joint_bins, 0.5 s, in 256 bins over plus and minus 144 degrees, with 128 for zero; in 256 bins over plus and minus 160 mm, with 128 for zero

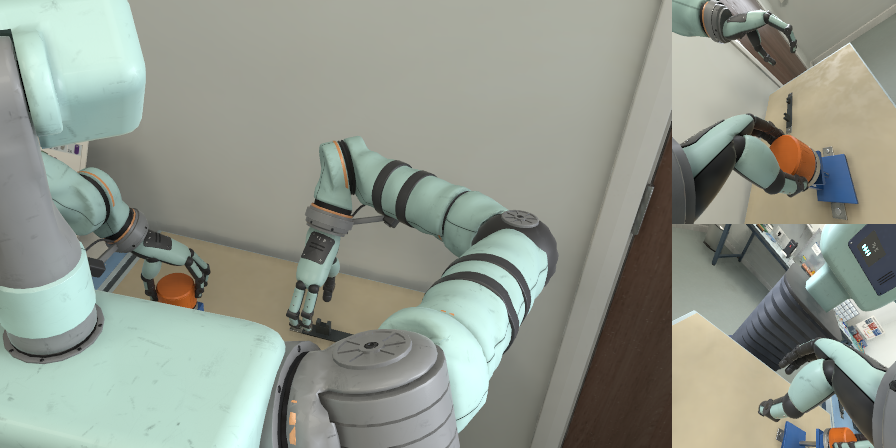R joints 73 35 -73 80 -103 115 32, 402 -83 186, -1 2 -100, -97 24 1, 50, tips 12 8 105, 18 70 105, 3 70 106. L joints 87 63 -111 114 72 -20 25, 416 137 150, -1 0 -100, -47 88 1, 49, tips 12 -9 105, 18 -70 106, 3 -71 105. Torso joints 340. Base. Camera -299 -282 931, 75 19 -63, 25 -97 1

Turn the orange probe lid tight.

128 128 128 127 128 128 128 159 128 128 128 128 128 128 128 128 128 122 128 137 121 169 118 77 109 128 128 128 128 128 128 128 128 128 130 128 128 128
